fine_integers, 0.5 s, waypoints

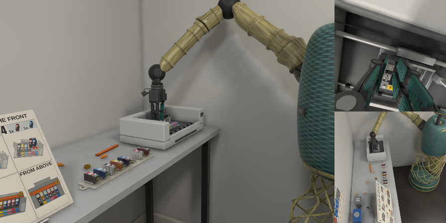R 742 -432 105, 1 1 -100, -44 -90 -1, 21. Base. Camera 574 926 409, 8 -98 -20, -100 -8 -2
74165,-43238,10543,-30509,7139,-129,2073,0,0,0

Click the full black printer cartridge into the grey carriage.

74209,-43169,11444,-30555,7147,-62,2075,10,1,-1
